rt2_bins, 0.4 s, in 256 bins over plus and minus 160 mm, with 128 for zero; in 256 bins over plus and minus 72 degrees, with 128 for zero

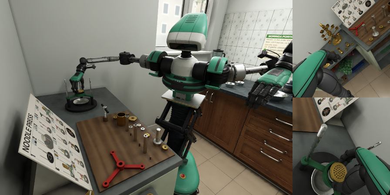R 428 -646 130, 0 2 -100, 94 35 1, 49, tips 15 14 125, 24 78 125, 6 78 125, -10 42 56, -22 42 51. L 322 411 321, 1 0 -100, -87 50 -1, 96, tips 15 12 123, 21 -106 124, 4 -106 125, -13 -107 122, -28 -104 102. Base. Camera 1003 339 539, -77 -51 -39, -57 82 5

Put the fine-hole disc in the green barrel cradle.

0 127 128 126 128 128 128 162 128 128 128 128 128 128 128 128 128 128 128 128 128 128 128 128 128 128 128 128 128 0 128 128 128 128 128 128 128 128 128 128 128 128 128 128 128 128 128 128
